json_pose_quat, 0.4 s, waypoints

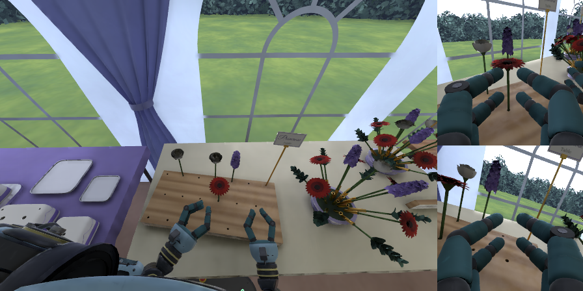R 338 -69 145, 96 26 12, 22 -93 29, 16, tips 19 -16 131, 19 16 131, -19 16 131, -19 -16 131. L 299 115 172, 93 -36 4, -36 -93 -3, 16, tips 19 16 131, 19 -16 131, -19 -16 131, -19 16 131. Base. Camera 129 21 682, 67 17 -72, 24 -97 0
{"right": {"position": [0.338, -0.069, 0.145], "rotation": [0.013, 0.636, 0.185, 0.749], "gripper": 0.016, "thumb": [0.019, -0.016, 0.131], "index": [0.019, 0.016, 0.131], "middle": [-0.019, 0.016, 0.131], "ring": [-0.019, -0.016, 0.131]}, "left": {"position": [0.299, 0.115, 0.172], "rotation": [0.122, 0.678, -0.137, 0.711], "gripper": 0.016, "thumb": [0.019, 0.016, 0.131], "index": [0.019, -0.016, 0.131], "middle": [-0.019, -0.016, 0.131], "ring": [-0.019, 0.016, 0.131]}, "base": [0.000, 0.000, 0.000]}

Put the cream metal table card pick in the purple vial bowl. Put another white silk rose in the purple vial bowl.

{"right": {"position": [0.420, -0.094, 0.142], "rotation": [0.057, 0.692, 0.008, 0.720], "gripper": 0.015, "thumb": [0.019, -0.017, 0.131], "index": [0.019, 0.015, 0.131]}, "left": {"position": [0.389, 0.173, 0.148], "rotation": [0.220, 0.672, -0.229, 0.669], "gripper": 0.015, "index": [0.019, -0.015, 0.131], "ring": [-0.019, 0.015, 0.131]}}
